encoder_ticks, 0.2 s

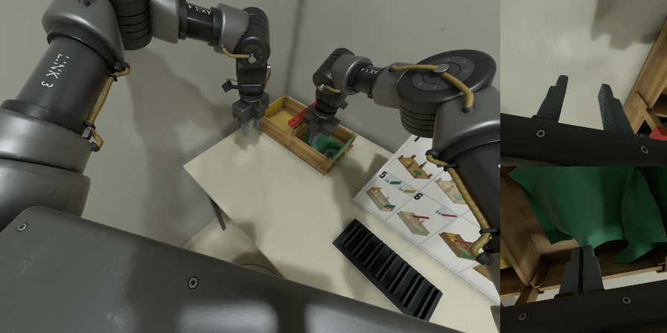R joints 96 -5 -126 48 -65 29 -2, 655 -89 72, 0 0 -100, -53 -85 0, 2. L joints 110 13 -119 88 -67 20 43, 571 134 150, 1 0 -100, 86 -52 0, 40. Torso joints 759. Head 15 55. Camera 120 18 594, 56 15 -82, 26 -97 0
3146,1994,610,2589,1307,2380,2031,2,3297,2191,699,3045,1289,2275,2542,40,759,2216,2672

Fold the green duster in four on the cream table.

3192,2014,638,2653,1277,2380,2030,2,3297,2191,699,3045,1289,2274,2542,40,759,2216,2672
